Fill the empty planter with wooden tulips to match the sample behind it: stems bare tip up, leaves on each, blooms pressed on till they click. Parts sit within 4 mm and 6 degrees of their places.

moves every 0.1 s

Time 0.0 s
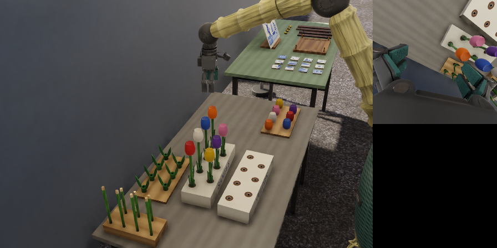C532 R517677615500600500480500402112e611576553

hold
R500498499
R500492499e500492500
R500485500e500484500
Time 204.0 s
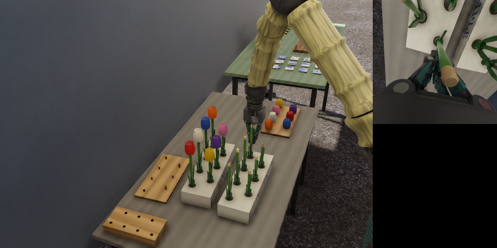C532 R560723579500600500409500541003e570563517

hold
hold
R500499500501500500513
hold
hold
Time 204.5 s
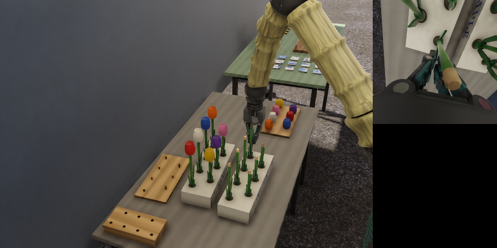C532 R560723579500600501409500541017e570563517

hold
hold
hold
R500493499
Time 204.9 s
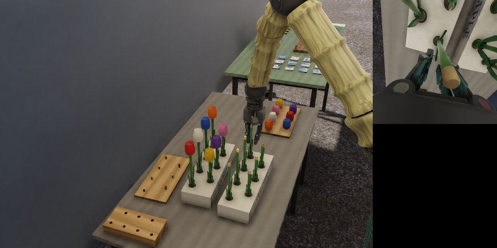C532 R560723579500600500409500541019e570563517

R500485499
R501473499
R501462499
R500455499
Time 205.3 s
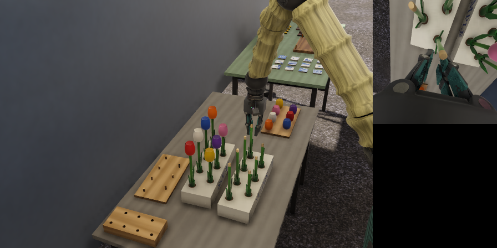C532 R560712579500600501409499541019e572557509

R500453499
R500452499
R500453500
R500458500
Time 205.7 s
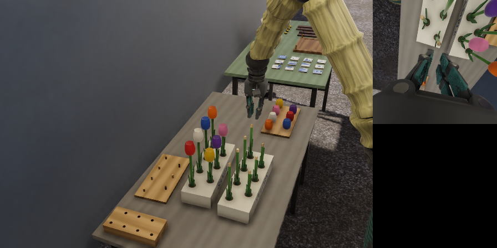C532 R560689579500600501409499541019e575548495

R500465500
R500476500
R500485500
R500493500
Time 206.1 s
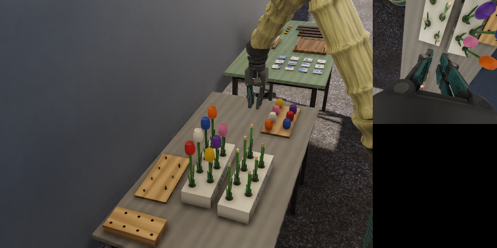C532 R560680579500600501409499541019e577545488

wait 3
R500500499
hold
R500500499
hold
hold
B500500502
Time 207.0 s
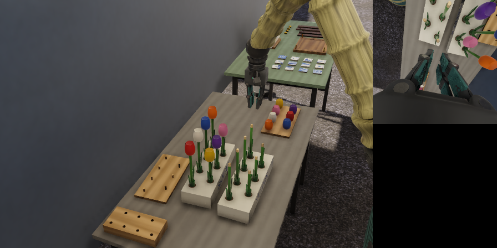C532 R560680579500600501409500541019e577545488

B500500510
B500500521
R498500498 B500500533
B500500544
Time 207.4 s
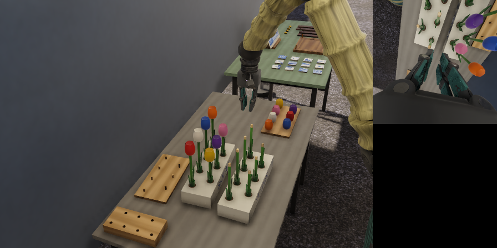C532 R549680573500600500407499536019e572545484

B500500553
R499499499 B500500561
B500500568
B500500573
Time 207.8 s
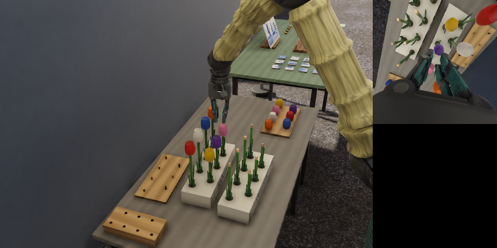C532 R519680552500600500402500519019e558545468

R500499498 B500500577
B500500579
B500500579
B500500577
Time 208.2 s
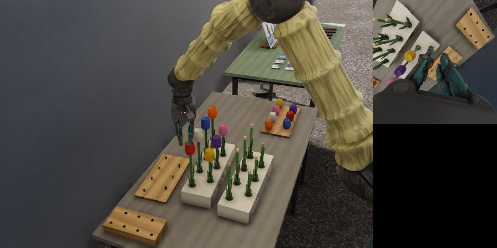C532 R487680516500600500400500495019e544545443

B500500573
B500500568
B500500562
B500500554
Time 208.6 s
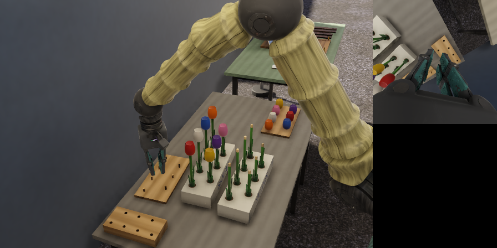C532 R466680479500600501403500475019e537545420

R501500501 B500500545
B500500534
B500500523
R501499502 B500500512
